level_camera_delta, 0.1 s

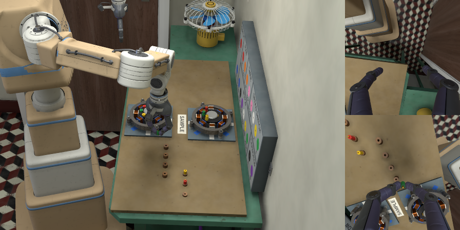R -17 1120 1178, 0 100 -1, -91 0 42, 6, tips 0 -10 146, 0 12 146. L -195 1063 1733, 0 100 0, -15 0 99, 89, tips 0 53 146, 0 -52 147. Base. Camera 2049, 2 66 75, 100 -3 0

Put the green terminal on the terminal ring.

R485497531500483501494t500508496i500489496 L500500500500500500499t500501500i500500500
